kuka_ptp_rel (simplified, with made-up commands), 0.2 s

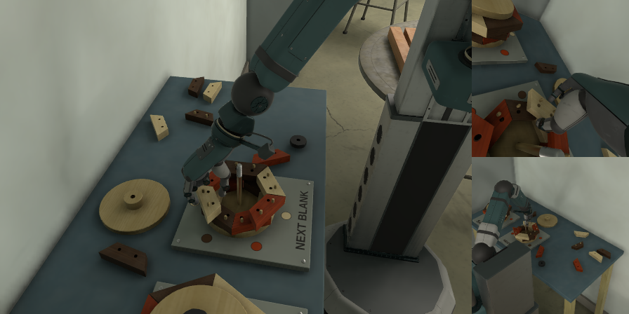R joints 62 53 89 6 -1, 372 -556 84, -4 7 -100, 47 -88 -8, 26, tips 15 19 124, 15 76 126, 7 44 65. Torso joints 759. Base. Camera 849 -402 631, -73 -15 -66, -19 98 -1

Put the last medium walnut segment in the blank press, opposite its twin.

PTP_REL {A1 1.63, A2 -3.16, A3 2.24, A4 0.12, A5 -3.20}
GRIP(31.5)
SET_thumb({thumb_x 0.0, thumb_y -1.5, thumb_z 0.0})
SET_middle({middle_x 0.0, middle_y 0.3, middle_z 3.4})
